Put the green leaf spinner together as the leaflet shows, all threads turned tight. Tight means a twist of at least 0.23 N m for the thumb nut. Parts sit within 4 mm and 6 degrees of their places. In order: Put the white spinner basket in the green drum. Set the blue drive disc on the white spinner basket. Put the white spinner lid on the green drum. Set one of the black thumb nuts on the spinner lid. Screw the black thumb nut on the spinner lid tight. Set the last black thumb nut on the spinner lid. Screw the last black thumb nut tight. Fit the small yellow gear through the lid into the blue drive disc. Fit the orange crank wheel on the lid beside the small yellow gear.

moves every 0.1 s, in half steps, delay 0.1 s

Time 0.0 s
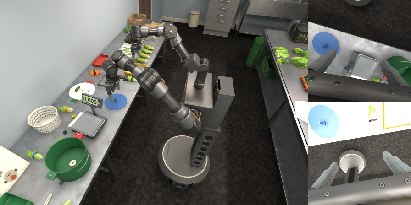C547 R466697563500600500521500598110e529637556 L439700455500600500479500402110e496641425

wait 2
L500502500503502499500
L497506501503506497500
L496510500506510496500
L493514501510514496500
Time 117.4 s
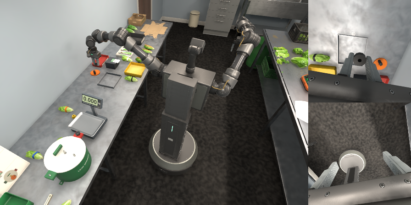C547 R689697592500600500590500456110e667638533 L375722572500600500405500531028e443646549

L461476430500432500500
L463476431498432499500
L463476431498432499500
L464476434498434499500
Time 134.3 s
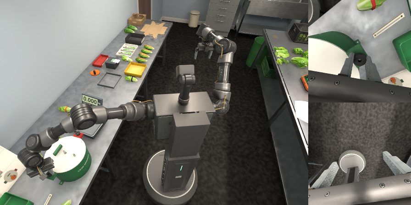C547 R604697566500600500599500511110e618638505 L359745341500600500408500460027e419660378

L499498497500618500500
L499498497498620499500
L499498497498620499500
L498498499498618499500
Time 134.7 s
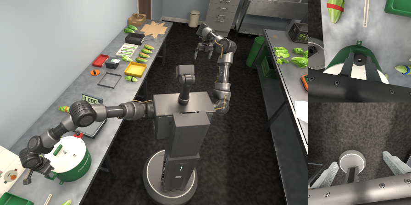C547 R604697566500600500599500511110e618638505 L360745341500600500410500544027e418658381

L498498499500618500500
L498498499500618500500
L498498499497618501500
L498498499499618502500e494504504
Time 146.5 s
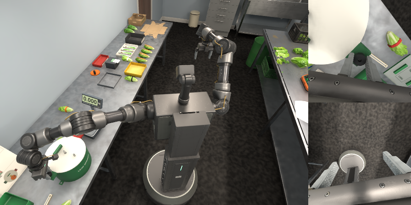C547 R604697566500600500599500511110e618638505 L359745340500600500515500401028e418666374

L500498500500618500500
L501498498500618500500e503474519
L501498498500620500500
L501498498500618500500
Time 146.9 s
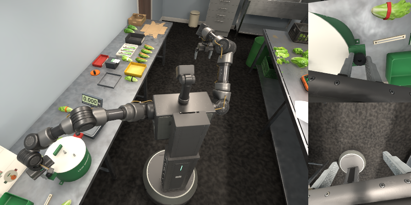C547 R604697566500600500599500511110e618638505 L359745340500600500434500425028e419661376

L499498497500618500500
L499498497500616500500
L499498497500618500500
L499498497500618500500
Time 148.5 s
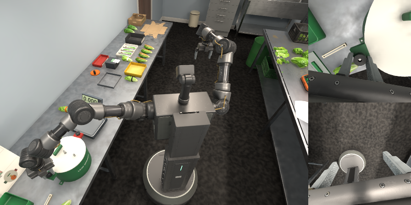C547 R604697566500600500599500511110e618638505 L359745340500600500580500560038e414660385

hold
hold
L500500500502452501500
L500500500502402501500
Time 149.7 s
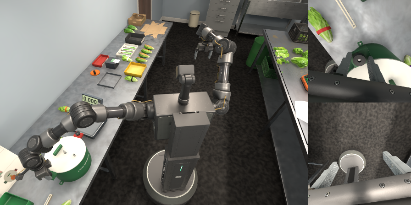C547 R604697566500600500599500511110e618638505 L359745340499600500434500576038e419659379

L500500500500384500500
L500500500500382500500
L503498499500382500500
L501498498500382500500
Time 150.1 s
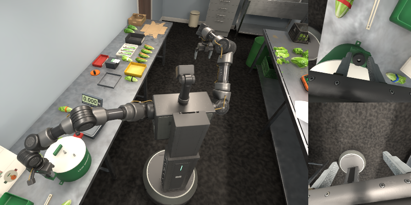C547 R604697566500600500599500511110e618638505 L359745340499600500400499499038e419662376

L500500500501382498500
L500502500501380498500
L500502500501382498500
L502500501500384500500
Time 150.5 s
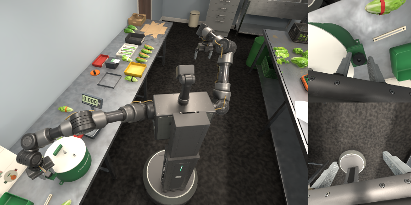C547 R604697566500600500599500511110e618638505 L359745340500600500437500422038e418667373

L502500501500382500500e491520496
L502498501501380498500e493510501
L501500503501384498500e494502504
L500500500500384500500e497500501
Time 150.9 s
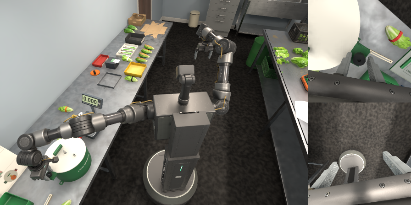C547 R604697566500600500599500511110e618638505 L360745340500600500519500402038e416671372

L500500500500382500500e498506499
L500498500500388500462
L500500500500428500500e496508500
hold
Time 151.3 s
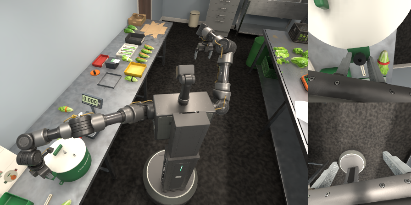C547 R604697566500600500599500511110e618638505 L359745340500600500586500449036e415673372

hold
hold
hold
L500500500500548500500
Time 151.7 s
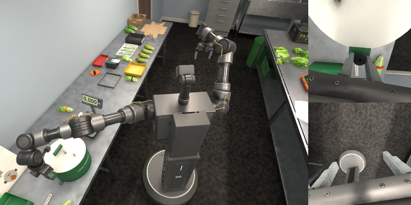C547 R604697566500600500599500511110e618638505 L360745340500600500591500459027e415673372

L500500500500598500500
L500500500500618500500
L500500500500620500500
L500500500500618500500
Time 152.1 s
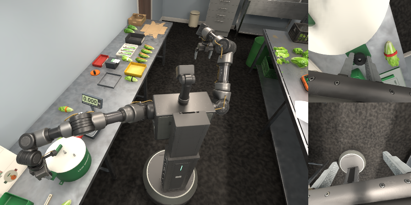C547 R604697566500600500599500511110e618638505 L359745340500600500546500411027e417669373

L500500500500618500500
L500500500500620500500
L500500500500620500500
L500500500500620500500
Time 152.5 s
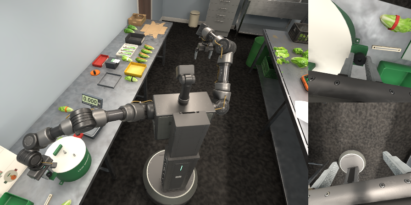C547 R604697566500600500599500511110e618638505 L359745340500600500461500408027e419664375

L501500498500618500500
L499500497500620500500
L499500497500620500500
L499500497500620500500
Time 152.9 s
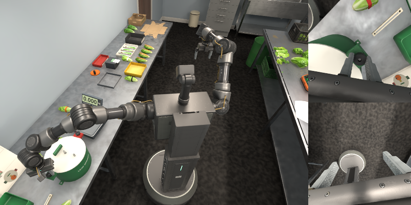C547 R604697566500600500599500511110e618638505 L360745341500600500404500471027e419660377

L499500497500620500500
L499500497500618500500
L498500499500618500500
L498500499499620502500e485500520
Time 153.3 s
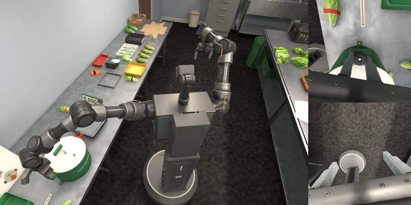C547 R604697566500600500599500511110e618638505 L360745340500600500416500555027e418659381

L498500499499620502500
L498500499500618500500
L498500499500616500500e495504502
L498500499500608500500
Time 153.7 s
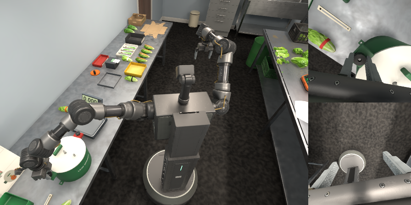C547 R604697566500600500599500511110e618638505 L360745340500600500489500599027e415659384

L498500499500600500500e501500498
L498500499500584500500
L498500499500572500500e501500498
L498500499500560500500
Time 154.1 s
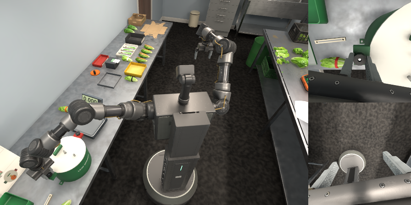C547 R604697566500600500599500511110e618638505 L360745340500600500554500584027e415659384

L498500499500548500500
L498500499500538500500
L498500499500530500500
L498500499500520500500
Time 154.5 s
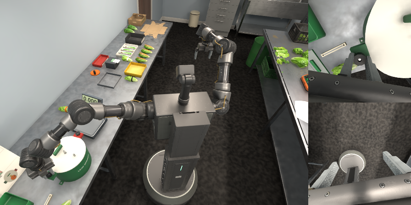C547 R604697566500600500599500511110e618638505 L360745340500600500577500564027e415660384

hold
hold
L497500501501504503512
hold
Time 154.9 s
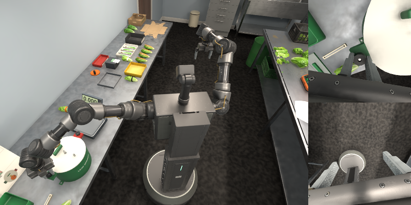C547 R604697566500600500599500511110e618638505 L360745340500600500580500560027e414660384

hold
L498500499500502500500
L500496500
L502472501500498500500
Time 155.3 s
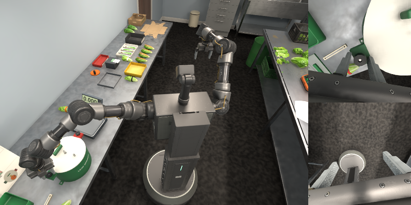C547 R604697566500600500599500511110e618638505 L359745340500600500581500559039e414660384

L502444501
L501424507499504502500
L497422523500514500500
L488448560500522500500
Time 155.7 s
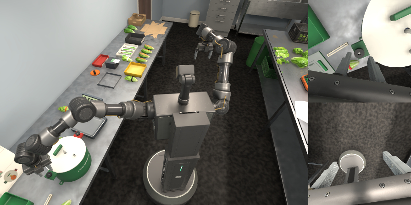C547 R604697566500600500599500511110e618638505 L359733341500600500582501557039e417656385

L479480595500524500500
L476498613500524500500e495464571
L476500618500522500500e495470571
L479498615500522500500
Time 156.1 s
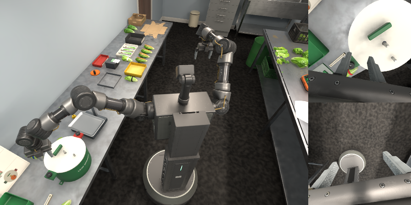C547 R604697566500600500599500511110e618638505 L355729361500600499591501542039e417648397

L478496612502524501500
L478498612502524501500
L476498613502524501500
L477498614501522498500
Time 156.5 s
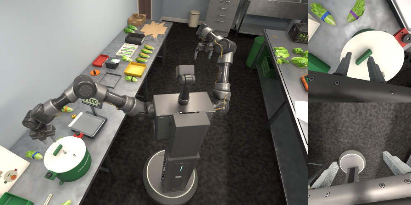C547 R604697566500600500599500511110e618638505 L351728385499600499597501526039e415644412

L477500614501522498500
L477502614502524501500
L478506612502524501500
L480512613502524501500
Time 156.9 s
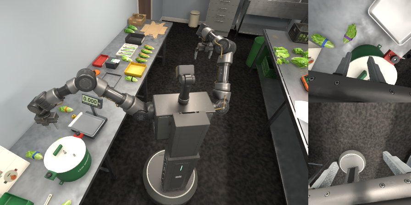C547 R604697566500600500599500511110e618638505 L346728410500600500600500509039e414644425

L480520613500524500500
L483528612500524500500
L483534610502524501500
L485540606502524501500
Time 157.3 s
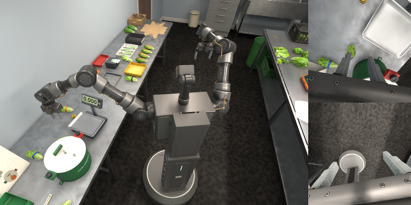C547 R604697566500600500599500511110e618638505 L342733434500600499600500491039e412647438

L486546604502524501500
L487552601502522501500
L490558599502522501503
L489564595500524500500
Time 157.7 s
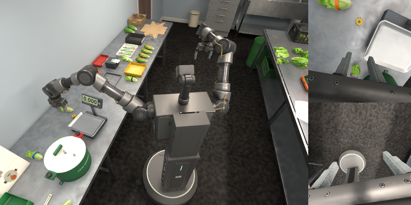C547 R604697566500600500599500511110e618638505 L339744456500600500597500474039e408654449

L490568589500524500500
L490582572502526501500
L493590549502524501500
L497582524502520501500
